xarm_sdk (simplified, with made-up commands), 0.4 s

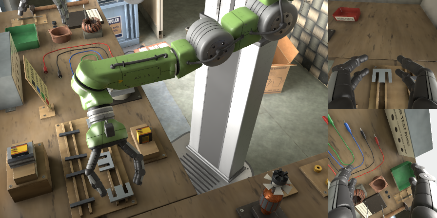R 390 -454 174, 19 -8 -98, 73 -65 20, 126, tips 18 -74 147, 18 74 147, -18 74 147, -18 -74 147. L 556 229 70, 24 71 -66, 95 -32 0, 65, tips 18 41 147, 18 -41 147, -18 -41 147, -18 41 147. Base. Camera 756 615 695, -48 -56 -68, -76 65 0
right.set_servo_cartesian([390.2, -454.2, 174.2, 168.6, -4.0, 49.1])
right.set_gripper_position(850)
right.move_thumb(18.4, -73.8, 146.7)
right.move_index(18.4, 73.6, 146.7)
right.move_middle(-18.4, 73.6, 146.7)
right.move_ring(-18.4, -73.6, 146.7)
left.set_servo_cartesian([555.8, 229.4, 69.5, 179.7, -48.6, 71.4])
left.set_gripper_position(440)
left.move_thumb(18.4, 40.8, 146.6)
left.move_index(18.4, -40.5, 146.6)
left.move_middle(-18.4, -40.5, 146.6)
left.move_ring(-18.4, 40.6, 146.6)
base.move(0.0, 0.0, 0.0)

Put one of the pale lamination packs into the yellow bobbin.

right.set_servo_cartesian([390.3, -454.1, 174.2, 168.6, -3.9, 49.1])
left.set_servo_cartesian([555.6, 228.7, 59.8, 179.7, -48.5, 71.4])
left.set_gripper_position(441)
left.move_thumb(18.4, 41.3, 146.9)
left.move_index(18.4, -40.7, 146.9)
left.move_middle(-18.4, -40.7, 146.9)
left.move_ring(-18.4, 40.7, 146.9)
